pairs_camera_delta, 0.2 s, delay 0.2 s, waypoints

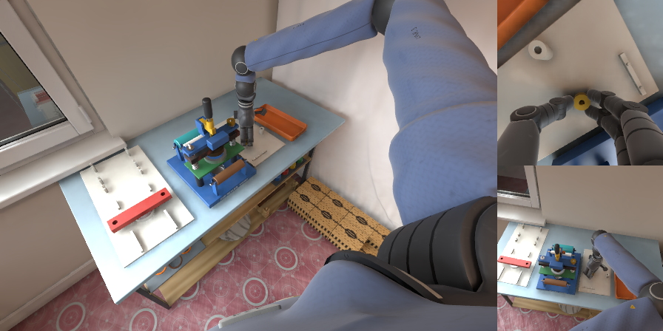R -12 -119 1004, -1 66 75, 9 75 -65, 19, tips 0 -21 176, 15 21 178, -15 19 178. Base. Camera 715, 0 -65 -76

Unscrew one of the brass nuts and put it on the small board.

position x=+0 y=+0 z=+0 grip=+8 thumb thumb_x=+0 thumb_y=-4 thumb_z=+0 index index_x=+0 index_y=+4 index_z=+0 middle middle_x=+0 middle_y=+4 middle_z=+0
